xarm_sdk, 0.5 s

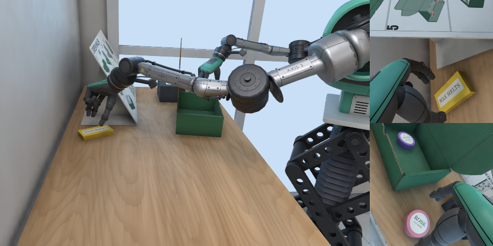R 524 -125 67, -1 0 -100, 41 91 -1, 92, tips 15 -7 125, 23 99 126, 6 101 125, -10 40 66, -22 39 60. L 706 376 64, 19 37 -91, -90 44 -1, 63, tips 15 -7 124, 24 -86 125, 6 -85 125, -10 -40 66, -21 -39 60. Base. Camera 105 1055 454, 37 -84 -41, -90 -43 8
right.set_servo_cartesian([524.3, -125.0, 67.1, -179.6, -0.2, 155.6])
right.set_gripper_position(812)
right.move_thumb(14.7, -6.8, 124.5)
right.move_index(23.3, 99.3, 126.3)
right.move_middle(6.2, 100.6, 125.3)
right.move_ring(-9.7, 40.3, 65.8)
right.move_little(-21.6, 39.2, 59.7)
left.set_servo_cartesian([706.4, 376.4, 63.6, -179.7, 24.7, -115.7])
left.set_gripper_position(560)
left.move_thumb(15.1, -7.4, 124.2)
left.move_index(23.9, -85.8, 125.4)
left.move_middle(6.2, -85.4, 125.1)
left.move_ring(-9.8, -39.9, 65.8)
left.move_little(-21.1, -38.8, 59.8)
base.move(0.0, 0.0, 0.0)

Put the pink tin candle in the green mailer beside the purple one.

right.set_servo_cartesian([523.5, -126.9, 18.1, -179.6, -0.3, 155.6])
right.set_gripper_position(743)
right.move_thumb(14.6, -3.5, 124.4)
right.move_index(23.3, 99.0, 125.1)
right.move_middle(6.2, 96.3, 125.3)
right.move_little(-21.3, 39.3, 59.5)
left.set_servo_cartesian([707.4, 375.8, 63.6, -179.7, 24.8, -115.8])
left.move_thumb(15.0, -7.8, 124.3)
left.move_index(23.9, -86.0, 125.5)
left.move_middle(6.2, -85.6, 125.1)
left.move_ring(-9.8, -39.9, 65.7)
left.move_little(-20.9, -38.7, 59.9)
base.move(0.2, -0.1, 0.0)
